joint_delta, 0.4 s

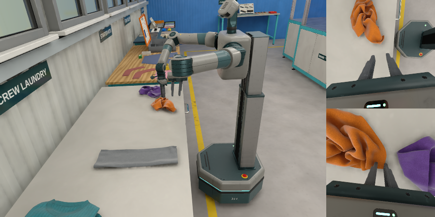R joints 93 33 -123 105 86 -56 48, 558 -173 816, -3 6 -100, 39 -92 -7, 22. L joints 98 45 -103 138 80 -71 16, 442 144 981, 11 -17 -98, -98 -20 -8, 39. Torso joints 740. Base. Camera 405 1630 1632, 8 -89 -46, -100 -6 -6

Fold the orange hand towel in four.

R498494500502495500510488 L500500500500501500500500 B500500500
